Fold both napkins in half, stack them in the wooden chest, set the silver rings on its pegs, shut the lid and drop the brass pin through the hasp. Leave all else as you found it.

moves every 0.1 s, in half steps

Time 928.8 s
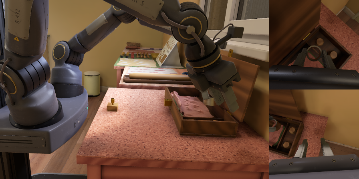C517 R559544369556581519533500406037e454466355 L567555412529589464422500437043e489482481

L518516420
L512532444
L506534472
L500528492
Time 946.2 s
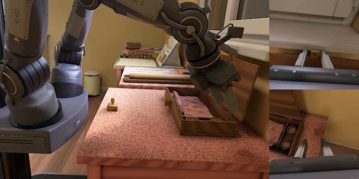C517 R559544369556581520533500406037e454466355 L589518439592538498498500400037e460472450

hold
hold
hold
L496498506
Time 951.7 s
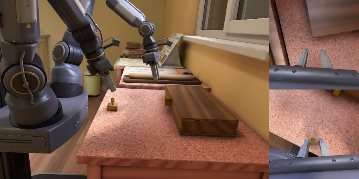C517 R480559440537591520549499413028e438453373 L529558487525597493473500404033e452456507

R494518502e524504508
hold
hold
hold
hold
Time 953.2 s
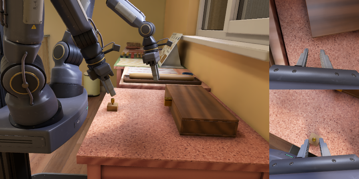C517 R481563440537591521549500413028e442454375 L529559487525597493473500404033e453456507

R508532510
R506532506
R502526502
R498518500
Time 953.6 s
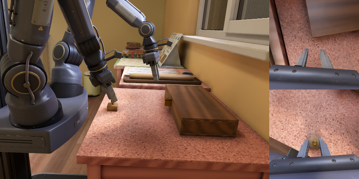C517 R482569442537591520549500413028e450455382 L529559487525597493473500404033e453456507

hold
hold
hold
R500498498500500500480
hold
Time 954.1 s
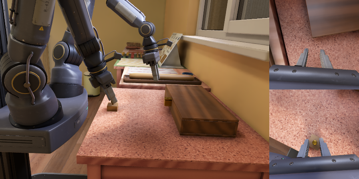C517 R482570442537591520549500413028e450455382 L529559487525597493473500404033e452456507

hold
R498500500
hold
hold
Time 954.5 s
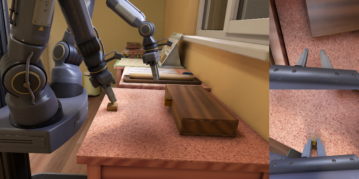C517 R482570442537591521549500413013e450455382 L529559487525597493473500404033e452456507

R498494500
R498482500
R498462500
R498442500
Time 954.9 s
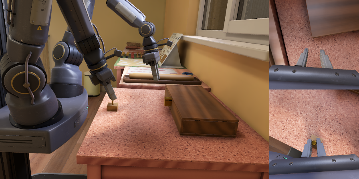C517 R482566442537591520549500413013e447454379 L529559487525597493473500404033e453456507

R504428500
R510426500
R532436500
R562460498
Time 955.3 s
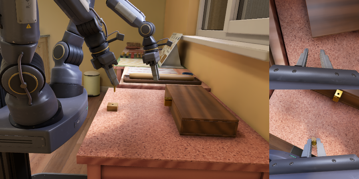C517 R485552441537591521549500413013e437454371 L529559487525597493473500404033e453456507

R588480496
R602492496
R604496496
R604496496
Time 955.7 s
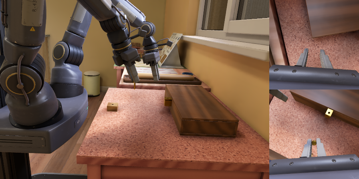C517 R506549441536591520549500413013e447456373 L529559487525597493473500404033e453456507

R606496496
R606496496
R592502496
R574510496
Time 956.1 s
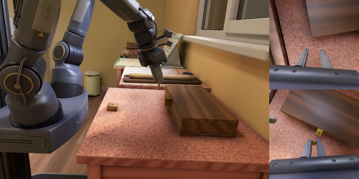C517 R528549440536591520549500413013e460461375 L529559487525597493473500404033e452456507

R548518498
R522524500
R504520500
hold
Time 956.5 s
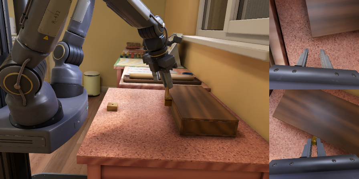C517 R535554440537591520549500413013e466464377 L529559487525597493473500404033e452456507

hold
R498498500
hold
R500502500
R500508500
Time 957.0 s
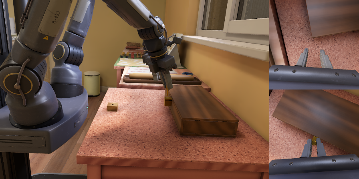C517 R535554440537591520549500413013e466464377 L529559487525597493473500404033e452456507

R500512500
R500514500
R498514500
R498514500
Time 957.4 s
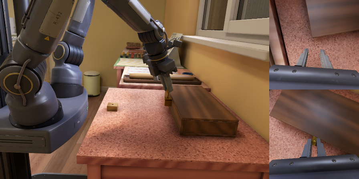C517 R535557440537591520549500413013e468465378 L529559487525597493473500404033e452456507

R498510500
hold
hold
hold
R498506500
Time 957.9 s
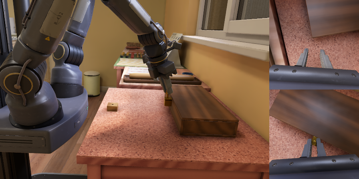C517 R535559440537591520549500413013e468465378 L529559487525597493473500404033e452456507

R498514500
R498518500
R498514500500500500513
R498508500
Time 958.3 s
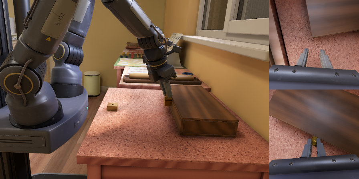C517 R535562440537591520549500413013e470466379 L529559487525597493473500404033e452456507

hold
hold
hold
hold
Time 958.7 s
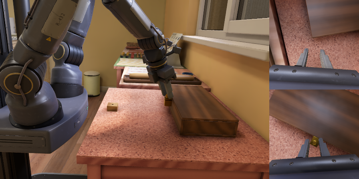C517 R535562440537591520549500413026e470466379 L529559487525597493473500404033e452456507

R498488500 L492492500500500500540
R498476498 L486482500500500500540
R494458492 L480474500500500500540
R488444482500500498540 L478472500500500500540
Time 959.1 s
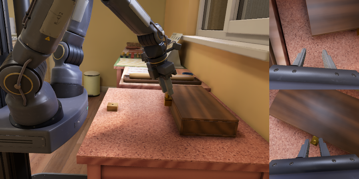C517 R535558439537591520549500413026e467464378 L527556487525597493473500404053e449455509

R476442460500500498540 L476472500500500500527
R464448442500500500540 L476472500
R462456438500500500540 L482474500
R466462442500500500540 L486480500
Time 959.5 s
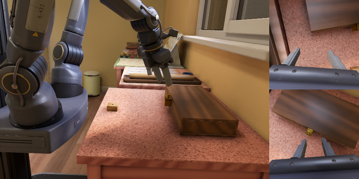C517 R529546429537590520549500413050e454459369 L522550487525597493473500404080e443453511

R476472460500500500530 L490490500
R484484476
R492492488
hold
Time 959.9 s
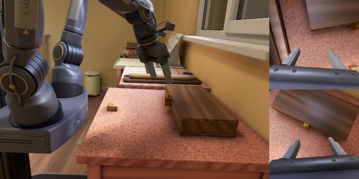C517 R525542422537590521549500413080e446458366 L521549487525597493473500404080e441453512

hold
hold
hold
hold
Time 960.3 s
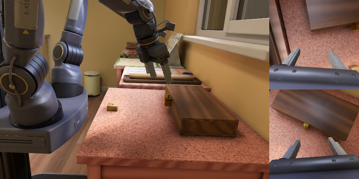C517 R525542422537591520549500413080e446458366 L521549487525597493473500404080e441453512

hold
hold
hold
hold
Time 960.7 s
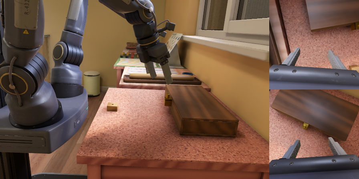C517 R525542422537591520549500413080e446458366 L521549487525597493473500404080e441453512

hold
hold
hold
hold
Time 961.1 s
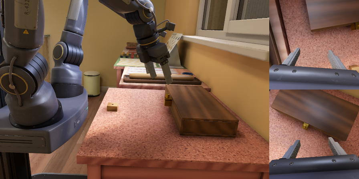C517 R525542422537591520549500413080e446458366 L521549487525597493473500404080e441453512

hold
hold
hold
hold
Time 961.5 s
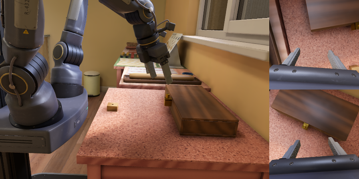C517 R525542422537591520549500413080e446458366 L521549487525597493473500404080e441453512

done
